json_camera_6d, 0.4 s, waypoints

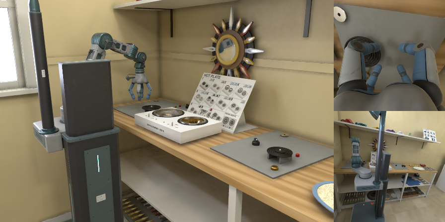R -174 -94 1989, 1 97 24, 6 -24 97, 72, tips 0 -46 157, 45 0 157, 0 46 157, -45 0 157. Base. Camera 505, -2 -97 -25
{"arm": {"position": [-0.174, -0.094, 1.989], "rotation": [-0.998, -0.005, 0.065, 0.064, -0.242, 0.968], "gripper": 0.072, "thumb": [0.000, -0.046, 0.157], "index": [0.045, 0.000, 0.157], "middle": [0.000, 0.046, 0.157], "ring": [-0.045, 0.000, 0.157]}, "base": [0.000, 0.000, 0.000]}

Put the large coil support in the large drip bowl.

{"arm": {"position": [-0.021, -0.084, 2.000], "rotation": [-0.971, 0.073, -0.228, -0.239, -0.239, 0.941], "gripper": 0.072, "thumb": [0.000, -0.046, 0.157], "index": [0.045, 0.000, 0.157], "middle": [0.000, 0.046, 0.157], "ring": [-0.046, 0.000, 0.157]}, "base": [0.000, 0.000, 0.000]}
